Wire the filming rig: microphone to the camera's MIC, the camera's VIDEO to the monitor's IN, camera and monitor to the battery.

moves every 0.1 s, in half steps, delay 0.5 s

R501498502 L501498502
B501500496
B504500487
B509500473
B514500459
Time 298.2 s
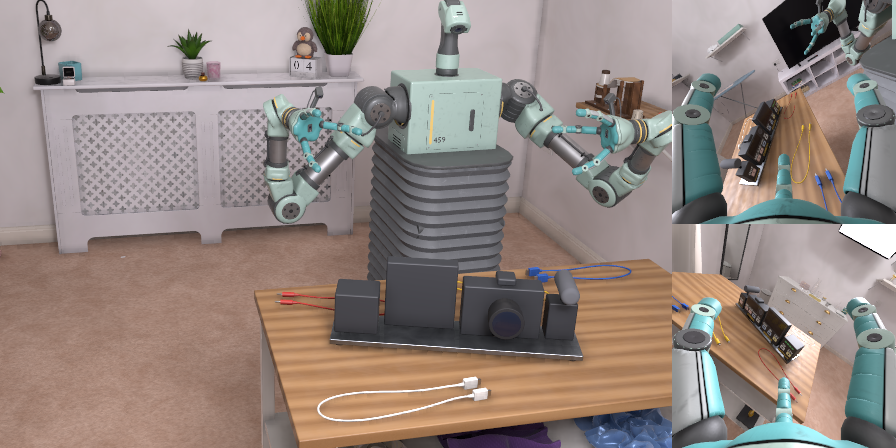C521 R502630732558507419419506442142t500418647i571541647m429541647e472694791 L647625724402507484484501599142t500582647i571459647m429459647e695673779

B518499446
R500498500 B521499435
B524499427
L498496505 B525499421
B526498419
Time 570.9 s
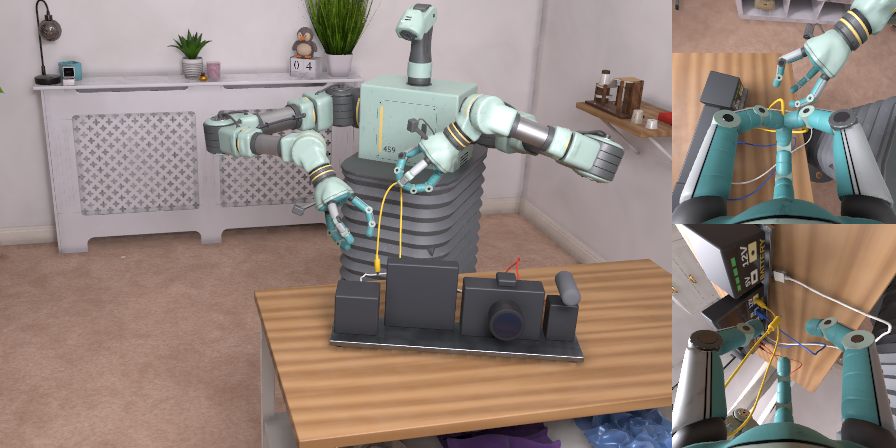C521 R516676683546575452536534587055t500465646i531518647m469518646e434635754 L540640675430571508458450576000t500508633i506496633m493496633e647623675

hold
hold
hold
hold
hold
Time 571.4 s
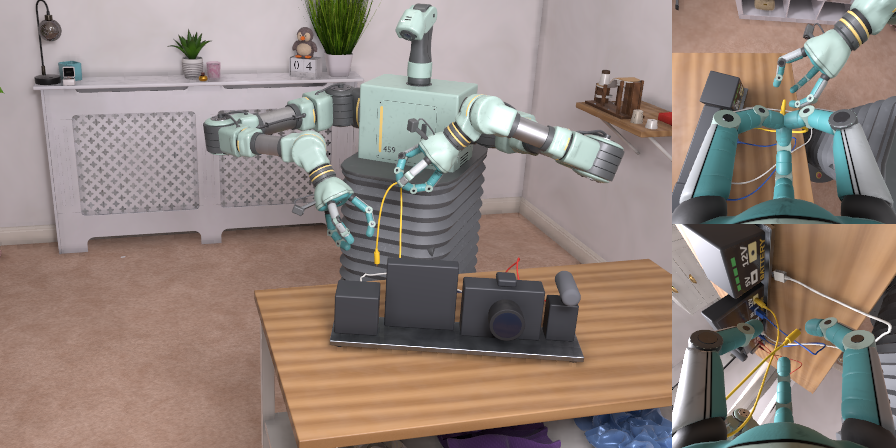C521 R516676683546575452536534587055t500465646i531518647m469518646e434635754 L540640675430571508458450576000t500508633i506496633m493496633e647623675

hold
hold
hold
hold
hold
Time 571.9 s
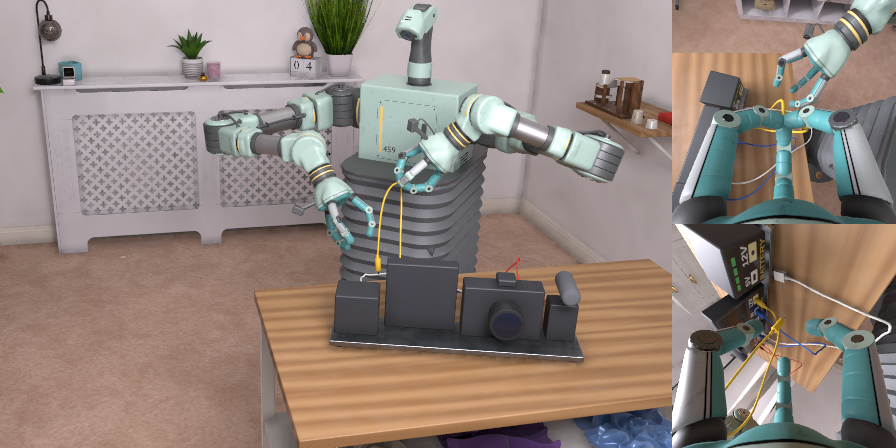C521 R516676683546575452536534587055t500465646i531518647m469518646e434635754 L540640675430571508458450576000t500508633i506496633m493496633e647623675

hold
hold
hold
R509502500504498500500t500503500i497498500m502499500
R519510497512496501500t500505500i496498500m504498500
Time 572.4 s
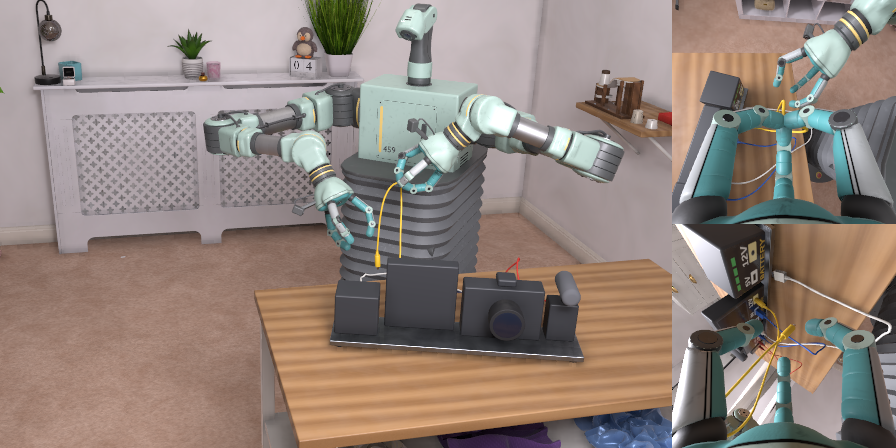C521 R516676683546575452536534587055t500465646i531518647m469518646e434635754 L540640675430571508458450576000t500508633i506496633m493496633e647623675

R535520494523492502500i496498500
R547528490530490503500t500505500i496498500m504498500
R553532485532490502500t500504500i496498500m504498500
R554534482530490503500t500503500i496498500m504498500
R547530479524492504500m502499500
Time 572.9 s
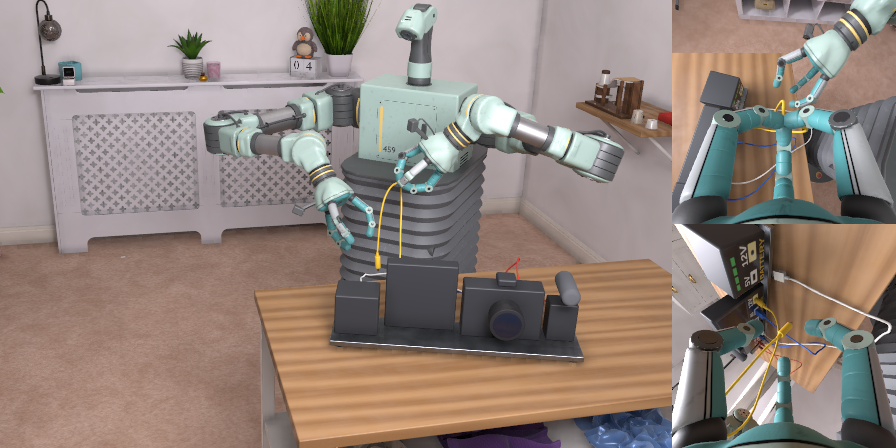C521 R517676682547575454535532588051t500467646i529517647m471517646e435634753 L540640675430571508458450576000t500508633i506496633m493496633e647623675

R540526478519494502500t500508498i491494497m509495497
R530518479512496501500t500502499i497498499m503498499
R521512483509496500500t500499501i501501501m500500501
R511506490
Rt500498501
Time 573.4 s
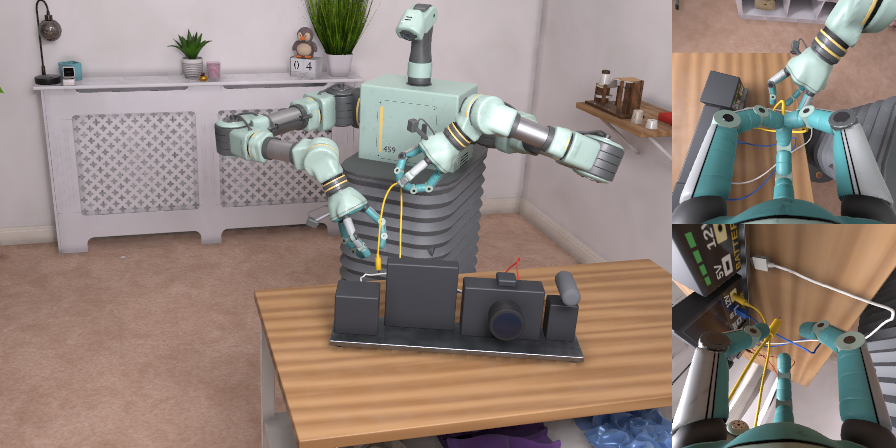C521 R527683680548584473529514595039t500473646i524514647m476514646e444633741 L540640674430571508458450576000t500508633i506496633m493496633e647623675

hold
Rm499500500
R499498503
hold
hold
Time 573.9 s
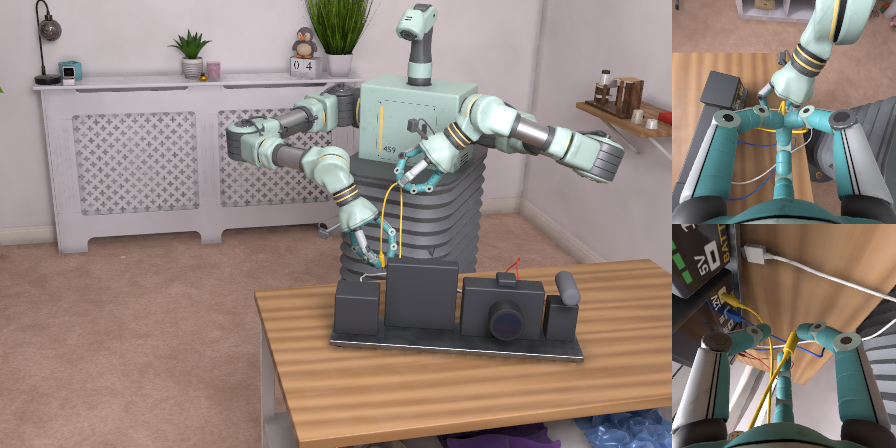C521 R531686676548585479526508596036t500474647i522513647m478513647e450633735 L540640674430571508458450576000t500508633i506496633m493496633e647623675

hold
hold
hold
hold
hold
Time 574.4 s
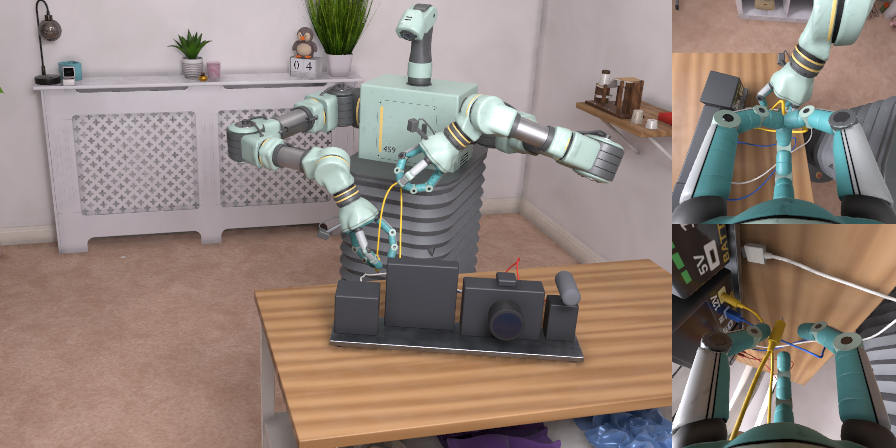C521 R531686676548585479527508596036t500474647i523513647m477513647e450633735 L540640675430571508458450576000t500508633i506496633m493496633e647623675

hold
hold
hold
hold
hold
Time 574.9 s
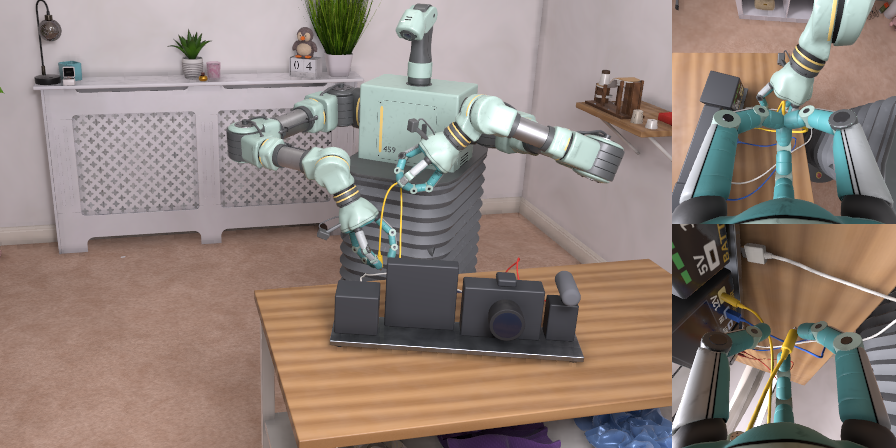C521 R531686676548585479527508596036t500474647i523513647m477513647e450633735 L540640674430571508458450576000t500508633i506496633m493496633e647623675

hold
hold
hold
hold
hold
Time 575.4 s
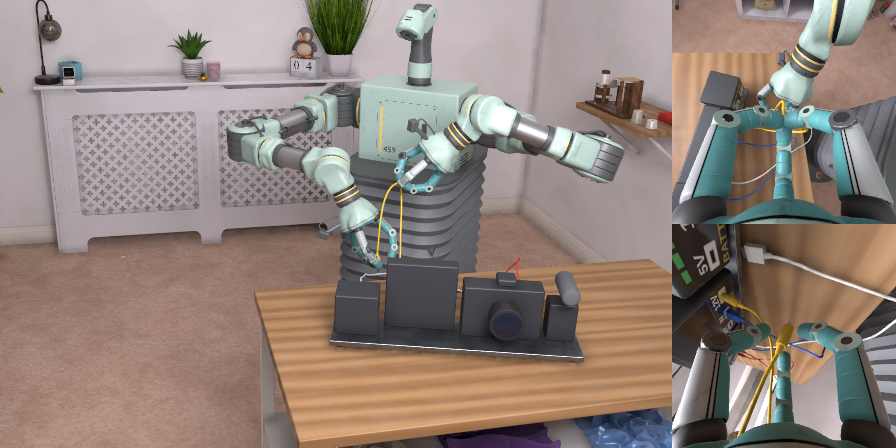C521 R531686676548585479527508596036t500474647i523513647m477513647e450633735 L540640674430571508458450576000t500508633i506496633m493496633e647623675

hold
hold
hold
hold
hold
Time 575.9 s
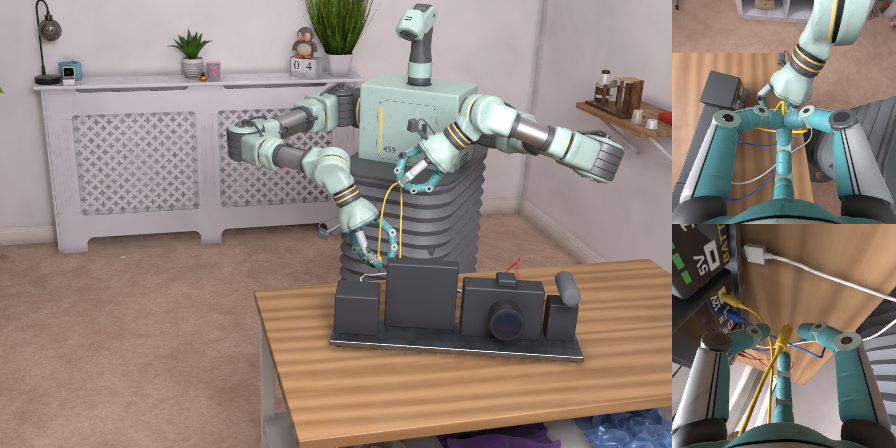C521 R531686676548585479527508596036t500474647i523513647m477513647e450633735 L540640674430571508458450576000t500508633i506496633m493496633e647623675

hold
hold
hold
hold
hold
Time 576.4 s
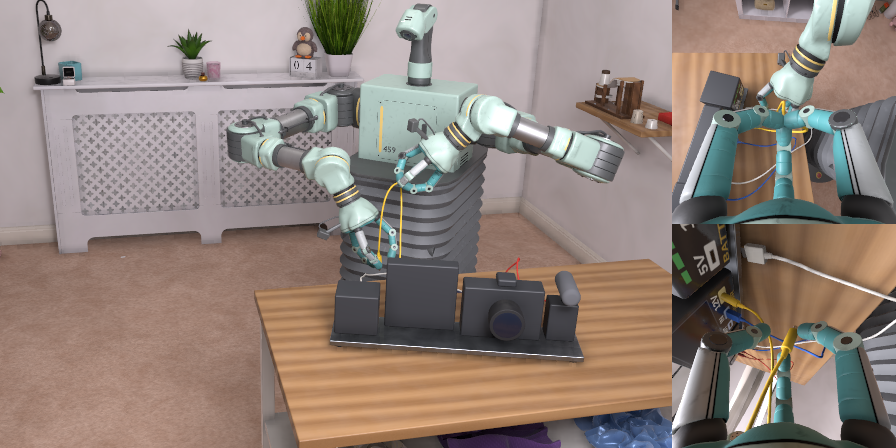C521 R531686676548585479527508596036t500474647i523513647m477513647e450633735 L540640674430571508458450576000t500508633i506496633m493496633e647623675

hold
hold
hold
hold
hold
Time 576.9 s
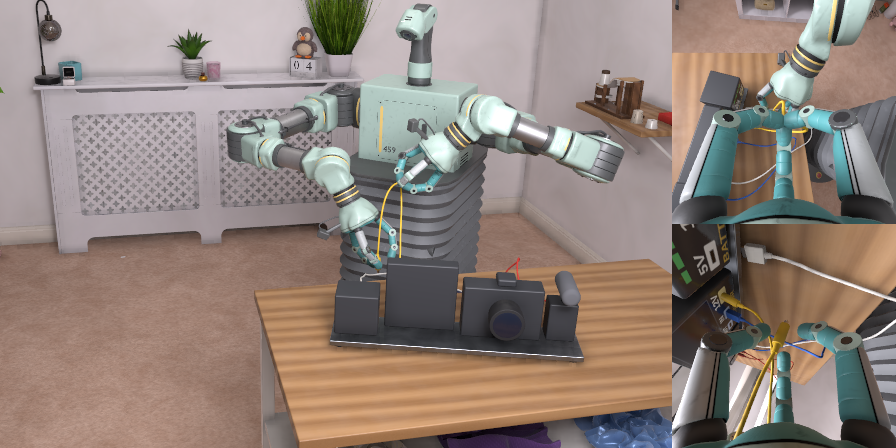C521 R531686676548585479527508596036t500474647i523513647m477513647e450633735 L540640674430571508458450576000t500508633i506496633m493496633e647623675

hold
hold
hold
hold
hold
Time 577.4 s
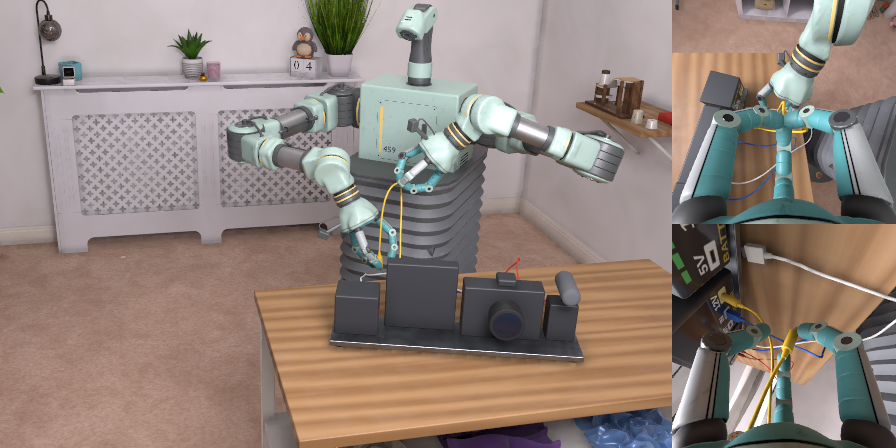C521 R531686676548585479527508596036t500474647i523513647m477513647e450633735 L540640674430571508458450576000t500508633i506496633m493496633e647623675

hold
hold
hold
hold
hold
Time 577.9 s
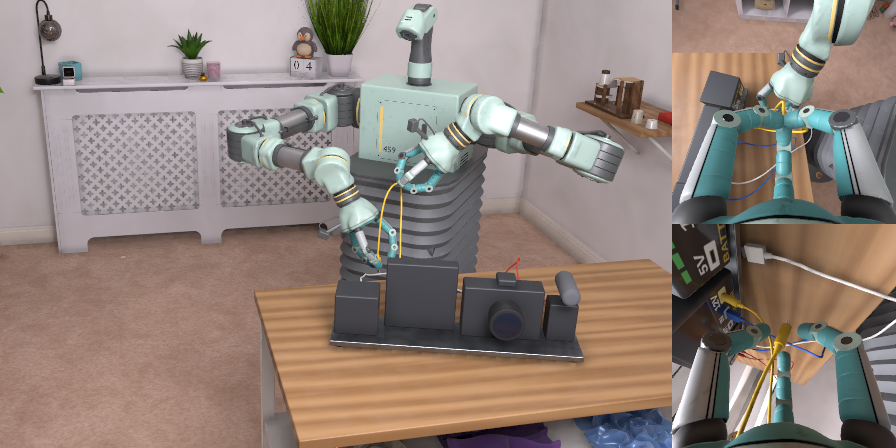C521 R531686676548585479527508596036t500474647i523513647m477513647e450633735 L540640674430571508458450576000t500508633i506496633m493496633e647623675

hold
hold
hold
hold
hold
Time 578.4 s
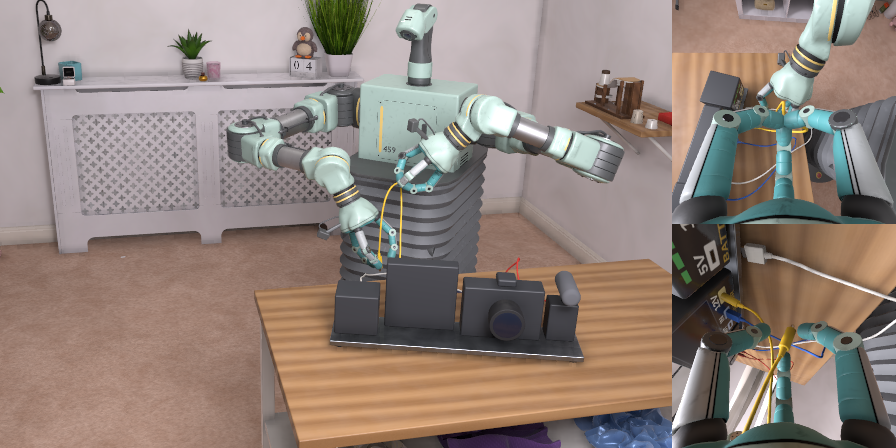C521 R531686676548585479527508596036t500474647i523513647m477513647e450633735 L540640674430571508458450576000t500508633i506496633m493496633e647623675

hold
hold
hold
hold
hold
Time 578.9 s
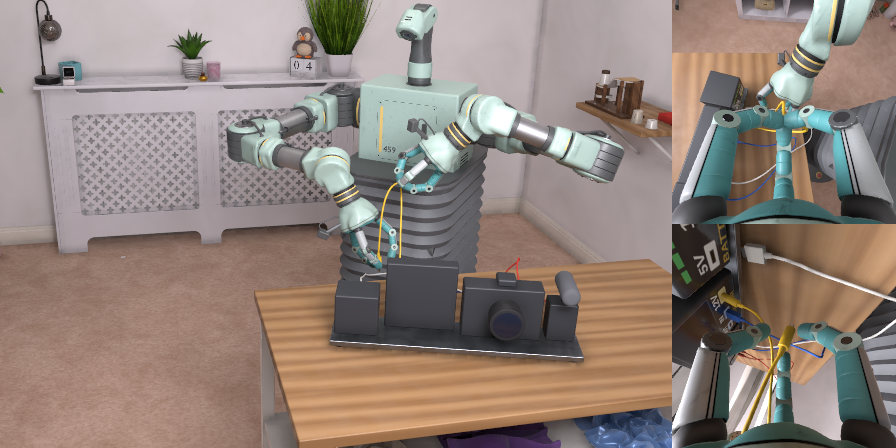C521 R531686676548585479527508596036t500474647i523513647m477513647e450633735 L540640674430571508458450576000t500508633i506496633m493496633e647623675

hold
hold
R496496502500500504500t500505500i495497500m504498500
R493494504502500508500
Rt500505500i495497500m504498500
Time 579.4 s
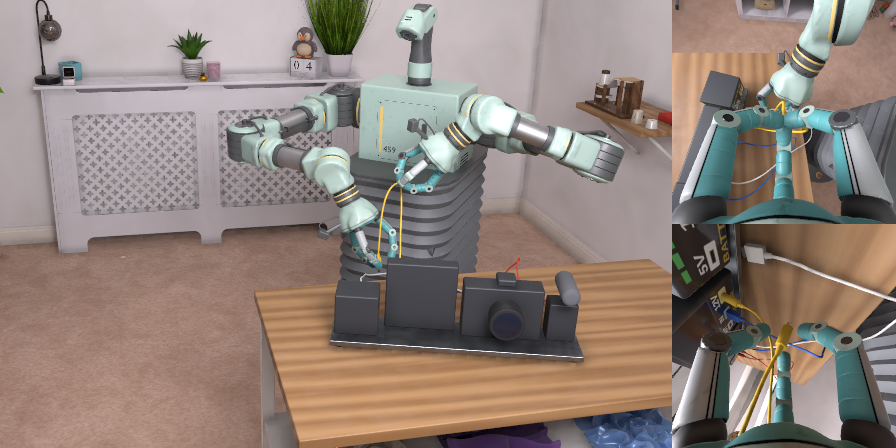C521 R531686676548585479527508596036t500474647i523513647m477513647e450633735 L540640674430571508458450576000t500508633i506496633m493496633e647623675

R495494503501500506500t500505500i495497500m505497500
Rt500505500i495497500
Rt500505500i495497500m505497500
Rt500505500i495497500m505497500
Rt500505500i495497500m505497500
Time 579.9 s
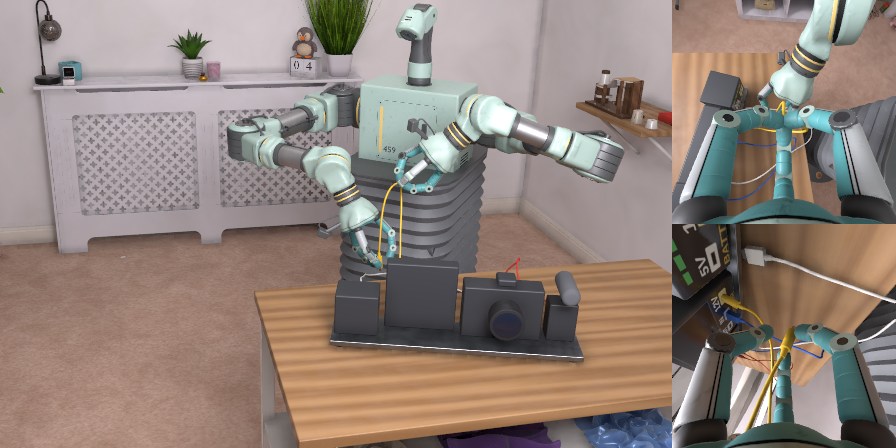C521 R530686676545587480526509596027t500479647i518511647m481511647e451632735 L540640674430571508458450576000t500508633i506496633m493496633e647623675

Rt500505500i495497500m505497500
Rt500501499i498499499m501499499
Rt500506496i491495494m508495495
Rt500512493i485491489m515491490
Rt500516492i481489487m519489488
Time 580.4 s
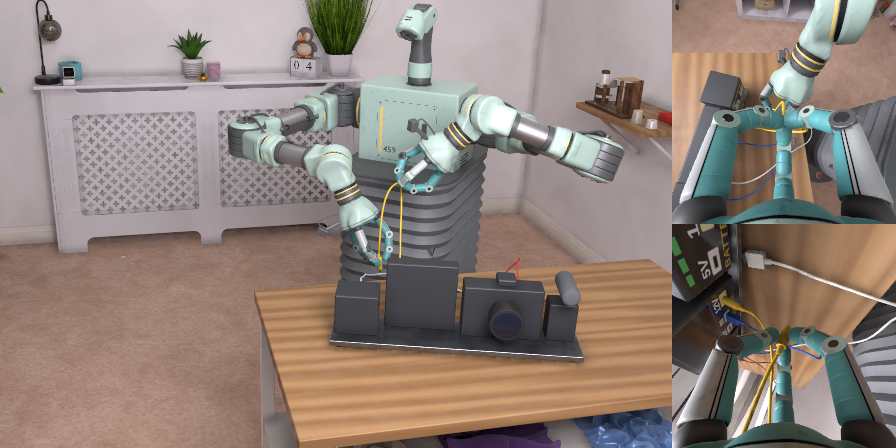C521 R530686676544588480526509596012t500486647i512507647m487507647e451631735 L540640674430571508458450576000t500508633i506496633m493496633e647623675

Rt500515492
hold
hold
R494498505497504499500 L497498504t500489491i486508487m514508487
R485498505493506499500 L497500504t500498495i495503493m505503493
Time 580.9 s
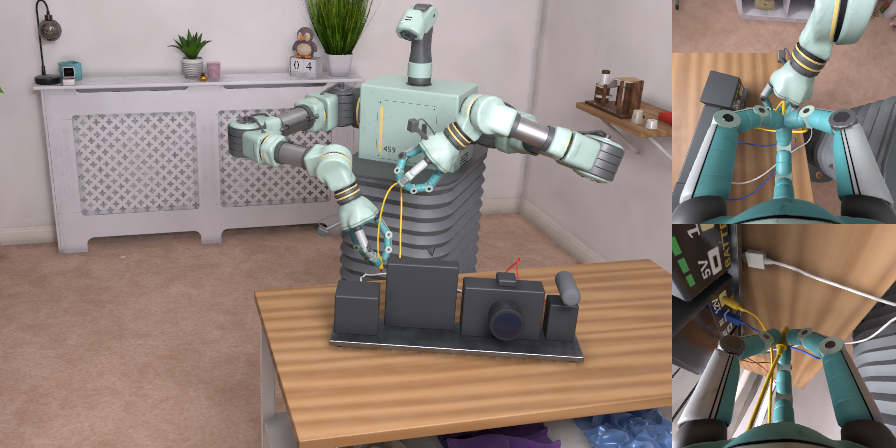C521 R530686676544588480526509596008t500488646i509506646m489506646e451631735 L540640674430571508458450576000t500508633i506496633m493496633e647623675

R473498509488510499500 L496504504t500508499i507497498m494496498
R462498510484512499500 L494506505t500512500i511494500m490494500
R453498510481516498500 L492510506t500512501i511493501m488493502
R445498511477518498500 L492512506502498499500t500506501i506496502m493496502
R441498511474520497500 L492514511504494494500t500501500m498499501
R439498512474520497500 L491516518508488489500
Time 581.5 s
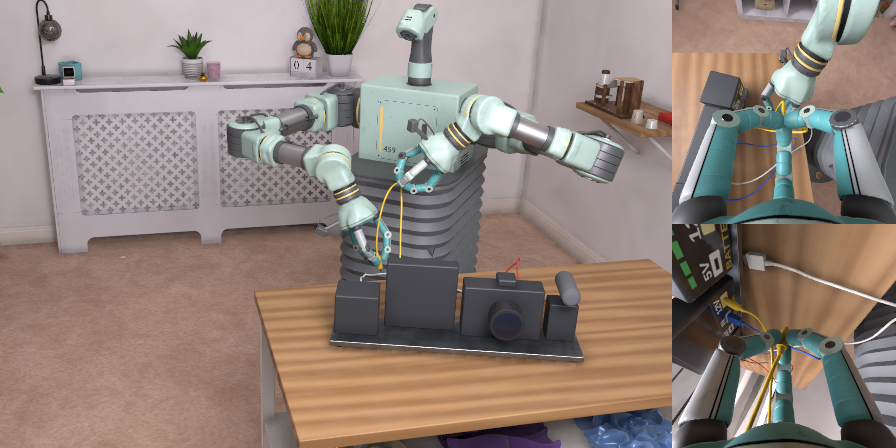C521 R528686677544587477529511595007t500488646i509506646m489507646e449631736 L540641675430571508458450576002t500510631i507496631m493496631e647623675

R438498506473518500500 L490522529514478479500
R437500500473512504500 L486532540519468471500
R436502487472506512500 L483546551523456462500
R433504477471500519500 L476558556524448454500
R431506465471492528500 L470574562525440452500
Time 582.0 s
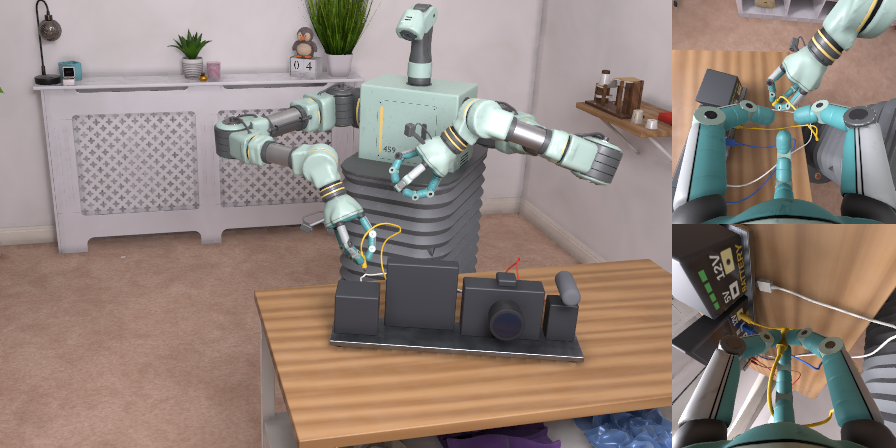C521 R518686678541582459540524588007t500488646i509506646m489507646e440635746 L539643676431572507455450574024t500520633i517490633m483490633e646623674

R429508455471486532500 L463586561523436448500
R430510445473482536500 L462594559522436449500
R431514438473482536500 L460594555521438452500
R440516429477482534500 L464586549517444458500
R452520417478484531500 L469576540513450462500
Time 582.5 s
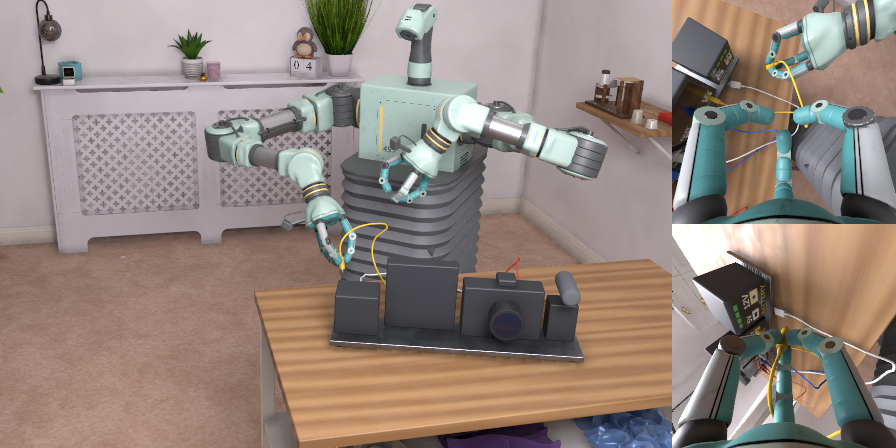C521 R505686674533575443541543581007t500488646i509506646m489507646e434640755 L536653684449586502426455550024t500520632i517490633m483490633e632619670

R466526403481488525500 L475560530510460471500
R475532392486490521500 L478548520506468477500
R484536383487492515500 L481538512503476483500
R492536379491494513500 L486532507500482487500
R495538386492496511500 L485528505499484489500
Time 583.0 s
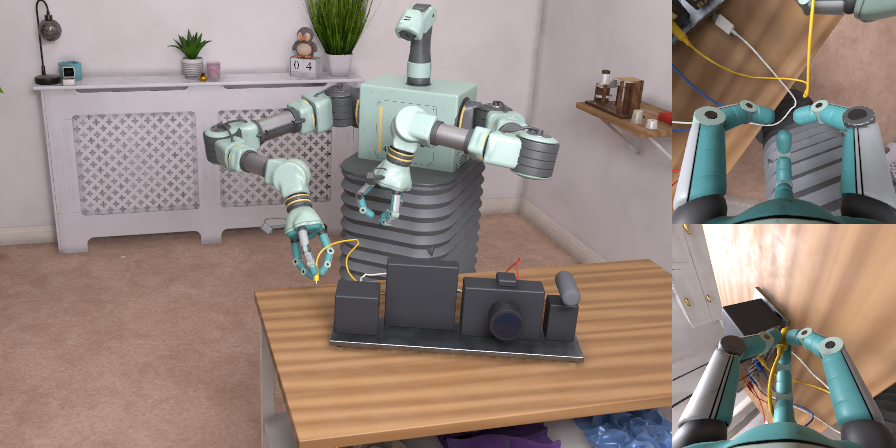C521 R492689661524571434519563575007t500488646i509506646m489507646e434641755 L529672694478598500403478510024t500520633i517490633m483490633e606619666

R499536398493498508500 L487526504500484491500
R499534418 L487526504500486491500
R501532435496498504500 L487526504500486491500
R501526453 L487524504500488491500
R503522465 L488522504500488491500
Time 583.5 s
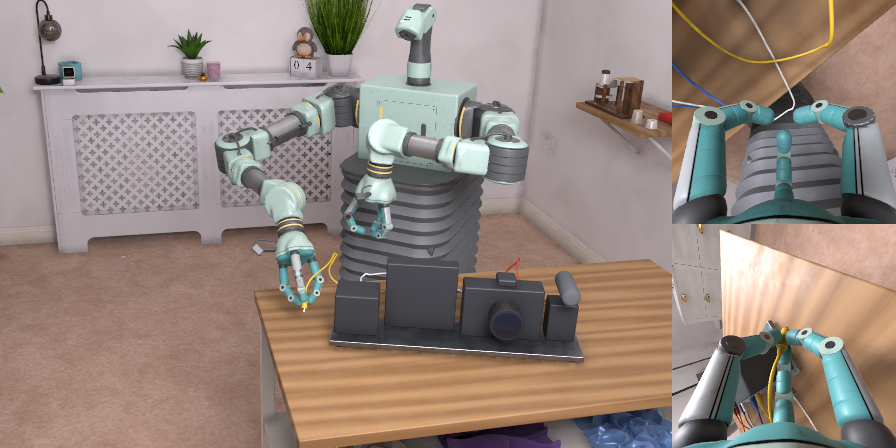C521 R488697639520568430507571571007t500488646i509506646m489507646e445645742 L526680697491600500401491492024t500520633i517490633m483490633e594622667

R503516479 L490516503501490493500
R502512486 L492512502500492496500
L496506502
R501502497 L499502503499498498500
hold
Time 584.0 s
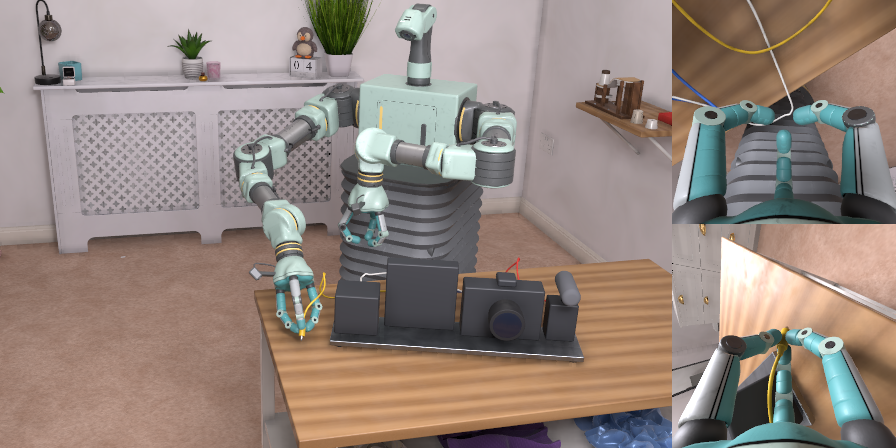C521 R488703625519567428503572569007t500488646i509506646m489507646e456648734 L523686697498600500402498483024t500520633i517490633m483490633e588625668

hold
hold
hold
hold
R503496505
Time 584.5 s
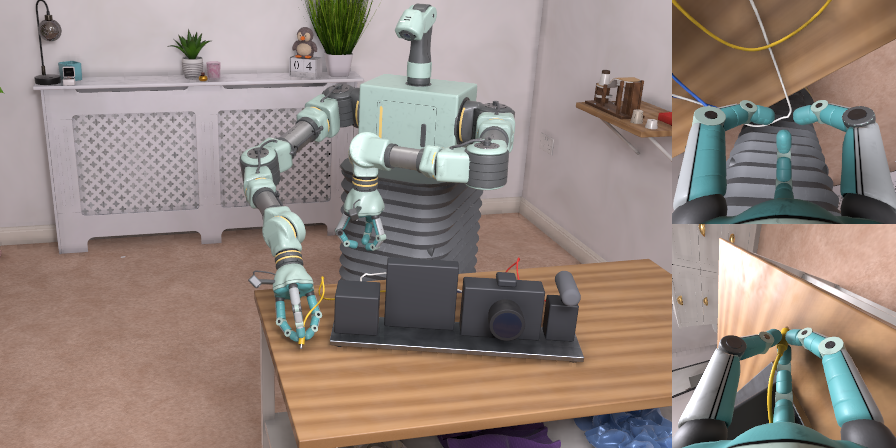C521 R488705623519567428504573569007t500488646i509506646m489507646e459649732 L522687697500600500402500479024t500520633i517490633m483490633e585625668

R504494504
hold
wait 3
Rt500511494i485491490m515491490
Rt500500498i497497496m504497496
Rt500488500i510505500m491505500
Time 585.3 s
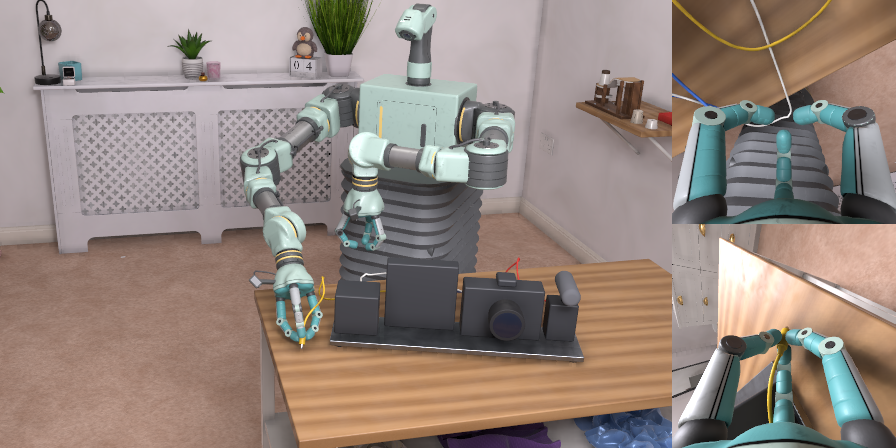C521 R488705623519567428504573569007t500488646i509506646m489507646e459649732 L522687697500600500402500479024t500520633i517490633m483490633e585625668

Rt500484501i515509501m487508501
Rt500485501i515510501m486508501
Rt500493501i509505501m492504501
Ri503502500
Rt500501500
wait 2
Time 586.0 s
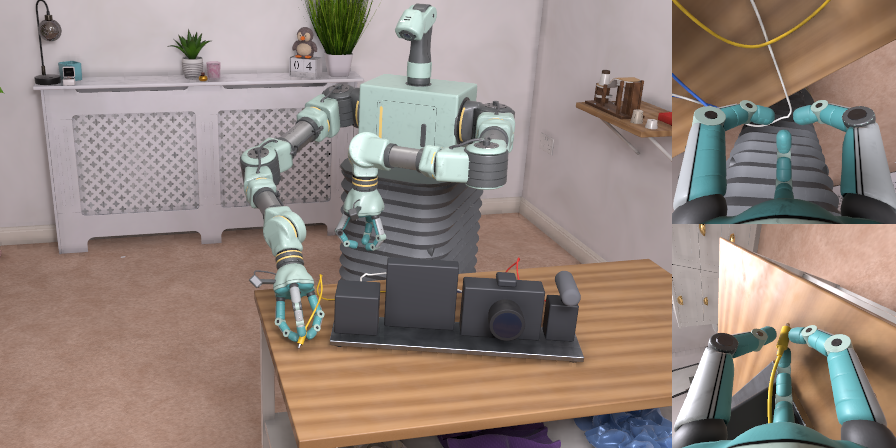C521 R488705623519567428504573569031t500475646i519511646m480512646e459649732 L522687697500600500402500479024t500520632i517490633m483490633e585625668

R502494504
Rm501500500
R499494507
R494492510
R486492516
R478490522
R468488529
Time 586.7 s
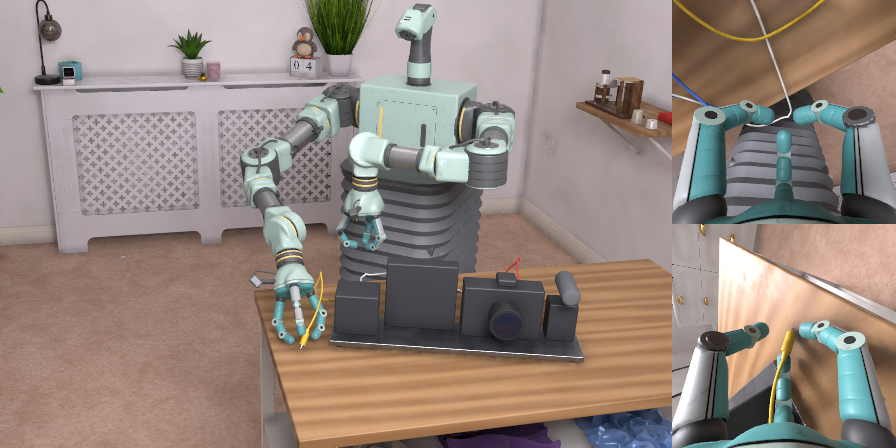C521 R488705623519567428504573569041t500472647i524514646m475514647e459649732 L522687697500600500402500479024t500520633i517490633m483490633e585625668

R462486537
R455480545501502497500
R452474553504502496500
R451460562509502491500
R450446576515502486500
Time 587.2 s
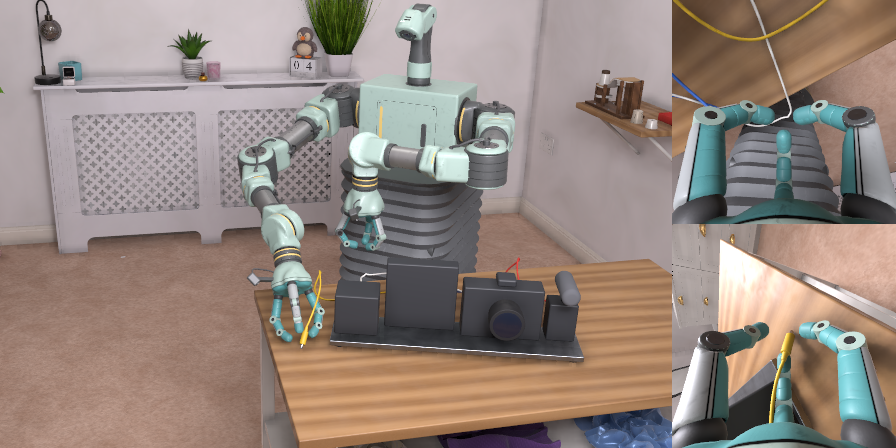C521 R486704625519567428504573569040t500472647i524514646m476514646e456649734 L522687697500600500402500479024t500520633i517490633m483490633e585625668

R452428588521504479500
R455414603526504471500
R457408606529504468500
R462408604529504468500
R468420589527504473500
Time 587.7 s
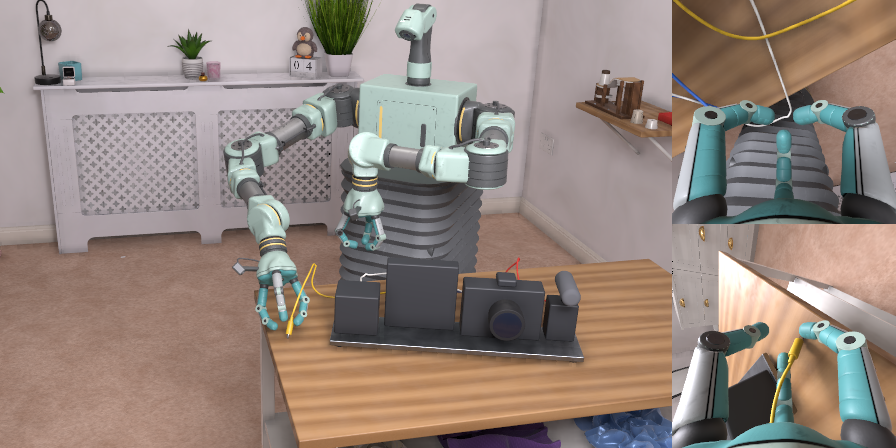C521 R477700634520568430506571570040t500472647i524514646m476514646e444645743 L522687697500600500402500479024t500520633i517490633m483490633e585625668

R476432572522504478500
R485452550516502483500
R493472530
R498486514
hold
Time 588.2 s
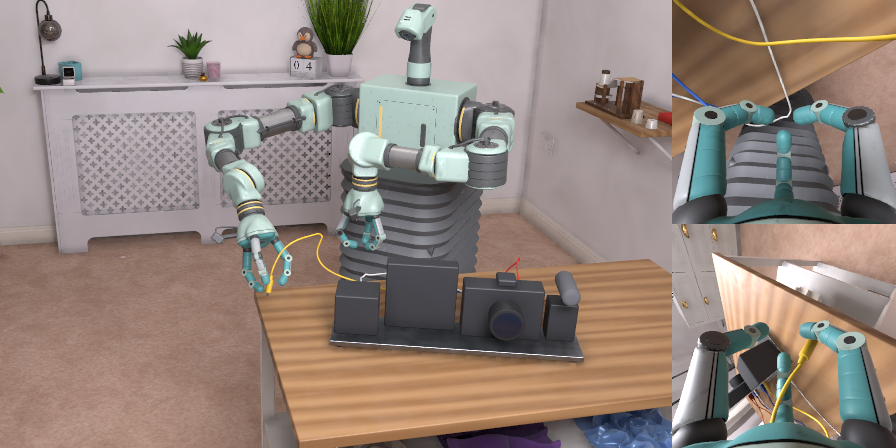C521 R468685653531574441521556580040t500472647i524515646m476514646e432634757 L522687697500600500402500479024t500520633i517490633m483490633e585625668

hold
hold
hold
hold
R502498499
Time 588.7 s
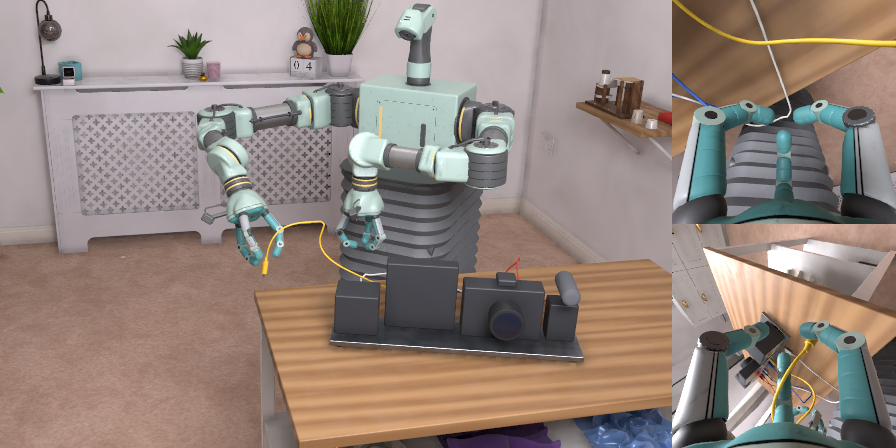C521 R465678661537576447526546585040t500472647i524515646m476514646e429631762 L522687697500600500402500479024t500520633i517490633m483490633e585625668

hold
hold
hold
hold
hold
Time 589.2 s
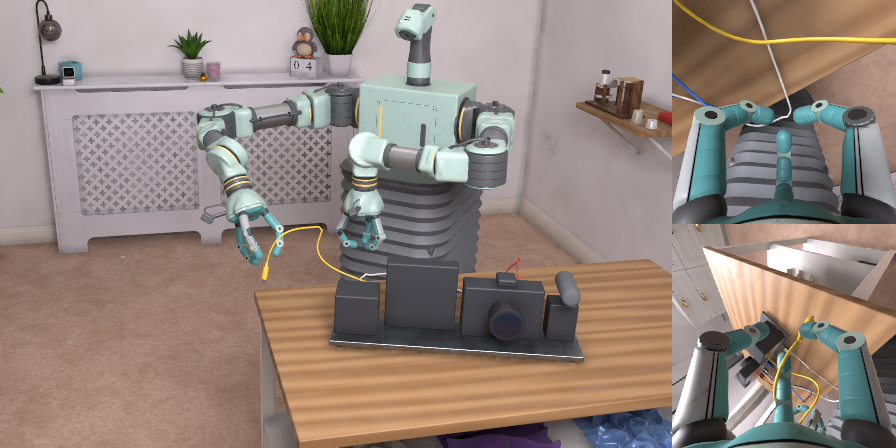C521 R465678661537576447526546585040t500472647i524515646m476514646e429631762 L522687697500600500402500479024t500520632i517490633m483490633e585625668

hold
hold
hold
hold
hold
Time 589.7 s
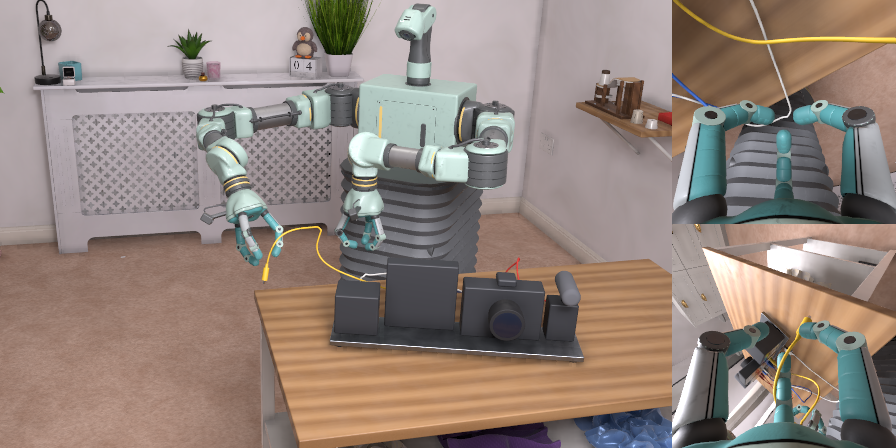C521 R465678661537576447526546585040t500472647i524515646m476514646e429631762 L522687697500600500402500479024t500520632i517490633m483490633e585625668

hold
hold
hold
L502518504500506500500
L504542507500514500500
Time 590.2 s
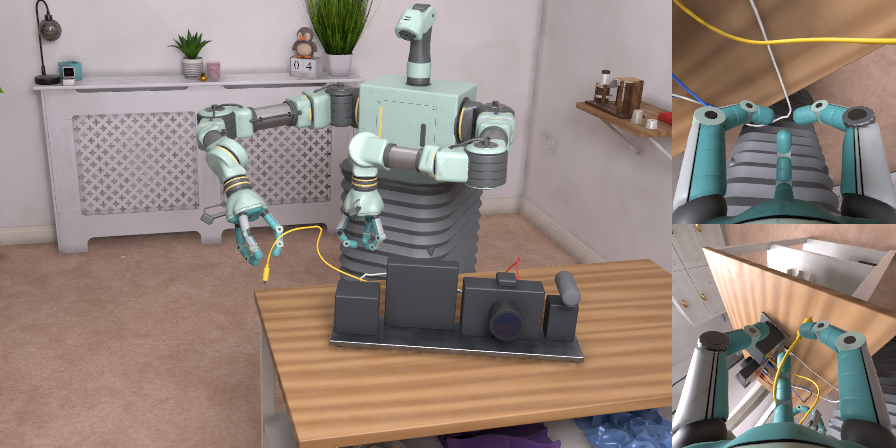C521 R465678661537576447526546585040t500472647i524515646m476514646e429631762 L522687697500600500402500479024t500520633i517490633m483490633e585625668

L504576512500524500500
L504596513501530502500
L504602513501530502500
L504594512501526502500
L502572508
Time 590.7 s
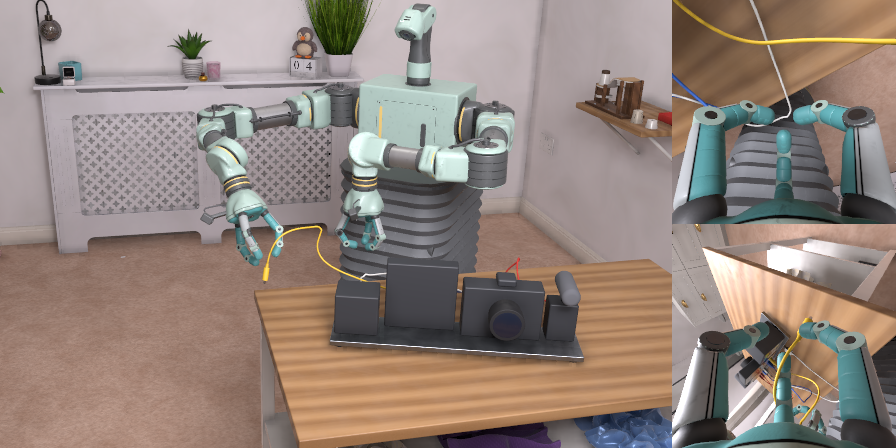C521 R465678661537576447526546585040t500472647i524515646m476514646e429631762 L522688697500600500402500480024t500520633i517490633m483490633e585627668

L503554505
L501536502
L504524503
L503512501
hold
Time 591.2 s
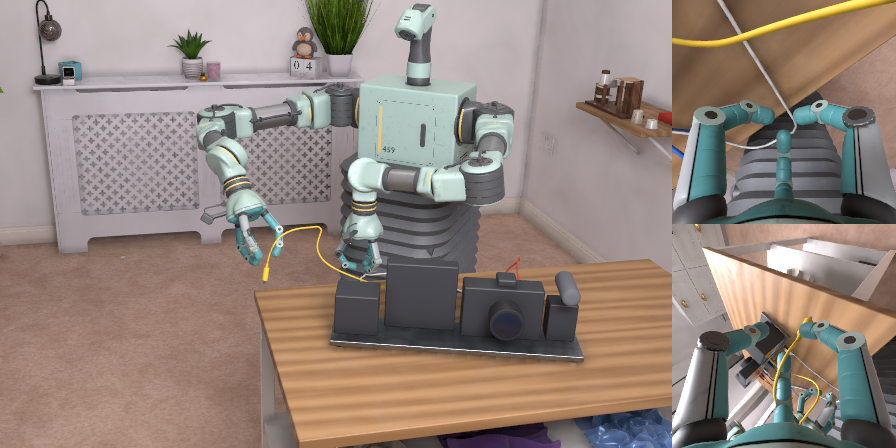C521 R465678661537576447526546585040t500472647i524515646m476514646e429631762 L522706699500600500400500498024t500520633i517490633m483490633e584638669

L503502501
hold
hold
Lt500495500i496503500m504502500
hold
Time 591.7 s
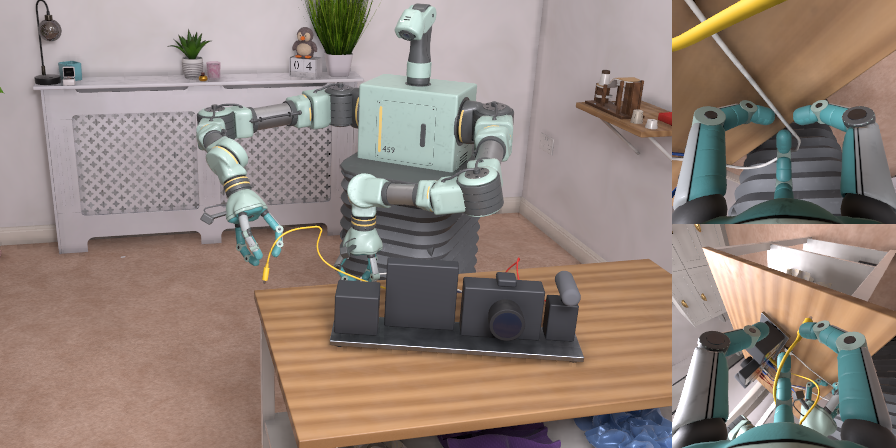C521 R465678661537576447526546585040t500472647i524515646m476514646e429631762 L522713700500600500400500500024t500520632i517490633m483490633e584641670

Lt500495500i496502500m504502500
Lt500496500i496502500m504502500
Lt500497500i496502500m504502500
Lt500496501i496502501m504502501
Lt500496501i496502501m504502501
Lt500496501i496502501m504502501
Lt500495500i496503500m504503500
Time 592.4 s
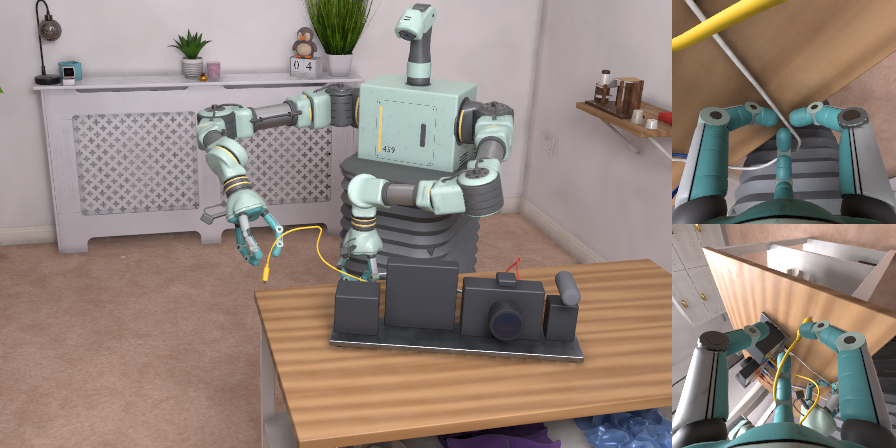C521 R465678661537576447526546585040t500472647i524515646m476514646e429631762 L522713700500600500400500500014t500514632i513493632m487493632e584641670

L503502501t500494499i495503499m505503499
L503502501t500499499i495503499m501501499
L503502501t500496497i495503496m505503496
Lt500492494i490506492m510506492
L503500501t500488492i486508488m515509488
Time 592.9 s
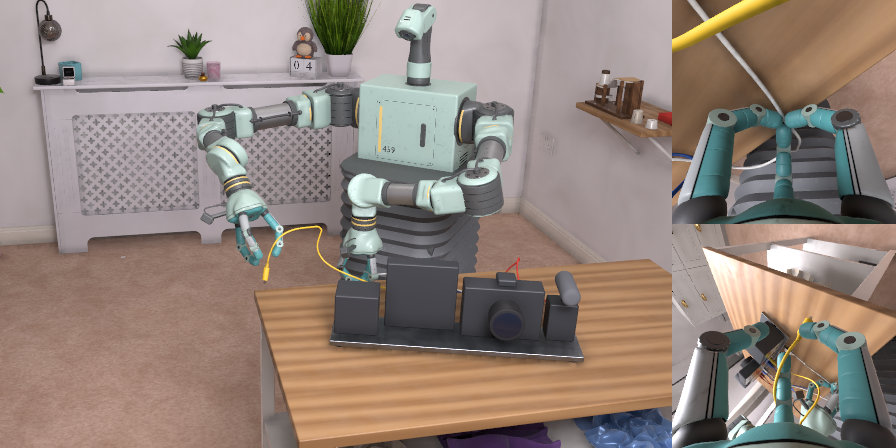C521 R465678661537576447526546585040t500472647i524515646m476514646e429631762 L522713700500600500400500500004t500510633i508495633m491495633e584641670

Lt500488491i485509487m515509487
Lt500489492
hold
Lm515509488
hold
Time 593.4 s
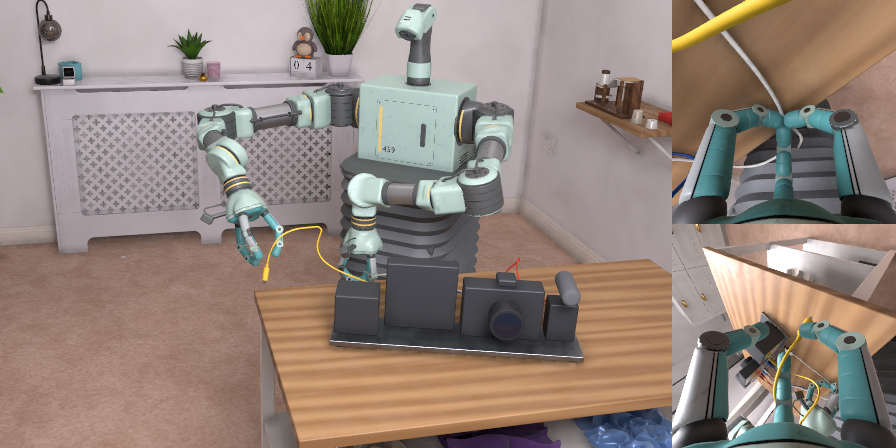C521 R465678661537576447526546585040t500472647i524515646m476514646e429631761 L522713700500600500400500500002t500508633i508496633m492495633e584641670

hold
Rt500491500i507504500m492504500 L503496501t500485488i480511482m520512481
Rt500489500i510505500m490505500 L503492501t500483487i479512480m522513479
L504488503t500483486i479512479
L503480505m522513478
Rm498501500 L502470513500502500500i479513479
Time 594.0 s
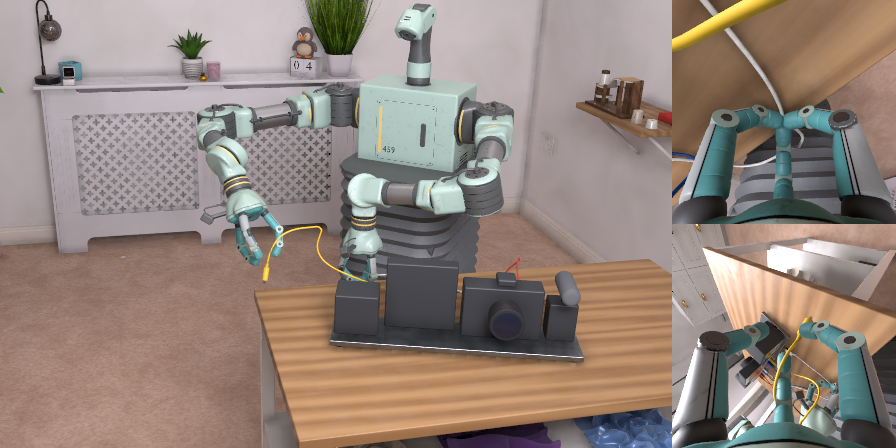C521 R465678661537576447526546585040t500472647i524515646m476514646e429631762 L522713700500600500400500500001t500508633i507496633m492495633e584641670

L501460520499504503500
L500446531500506504500
L499434538499510507500
L501418542501516511500
L500404540499522516500
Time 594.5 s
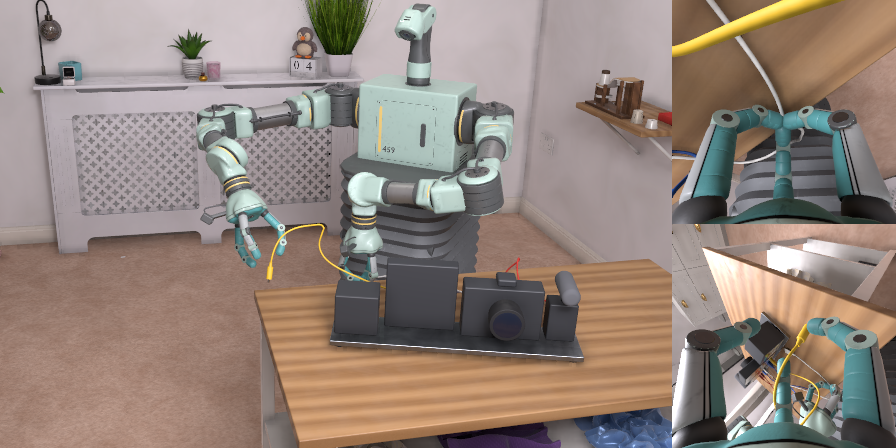C521 R465678661537576447526546585062t500461647i534519646m466519647e429631762 L522711700500600500400500500000t500507633i507496633m493495633e584639669

R504496500 L503392532499528521500
R508498494501500502500 L503382523497536526500
R516500483 L502378508495542531500
R525504470502500504500e523498462 L502380495494548537500
R538508455502498504500e536500442 L500386482490550538500
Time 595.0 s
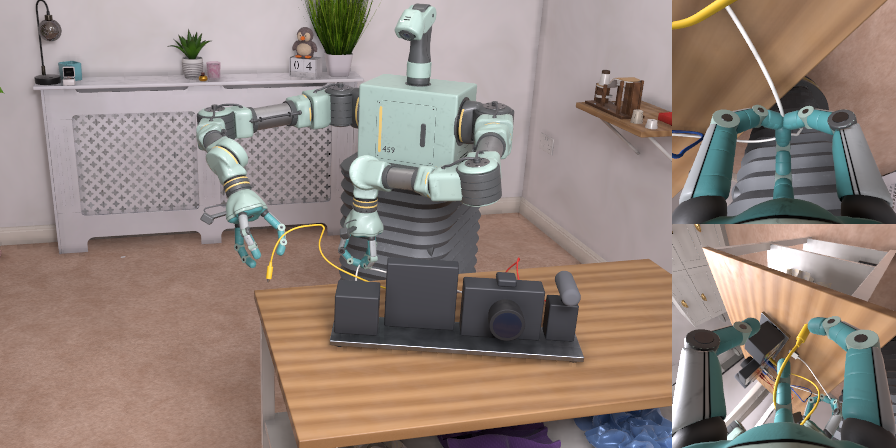C521 R465678661537576447526546585062t500461647i534520646m466519647e429631762 L522700706496600500400496506000t500507633i507496633m493495633e583632669

R546512439503498505500e548498430 L498392474487552542500
R556516428504498507500 L497402466485550541500
R558522420505498511500 L495412458485550541500
R558526420507496514500 L496424451483544537500
R554530424509494518500 L494438447484540535500
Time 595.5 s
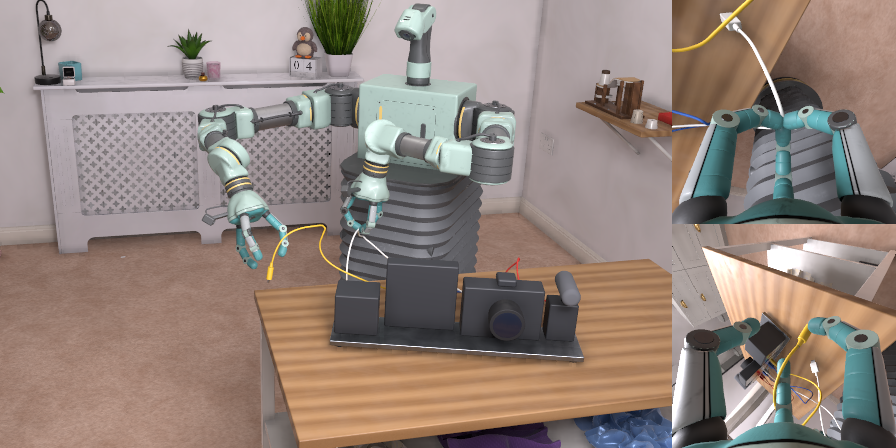C521 R467678658537577447526546585062t500461647i534520646m466519647e431630757 L521677709477597501408478532000t500507633i507496633m493495633e593620667

R545536433512494523500 L494454443484534530500
R536540442513492527500 L491466442484530526500
R527542455515492530500 L492476439485524523500
R522542467519490533500 L490480438486522522500
R517542480520488537500 L491484437486520521500
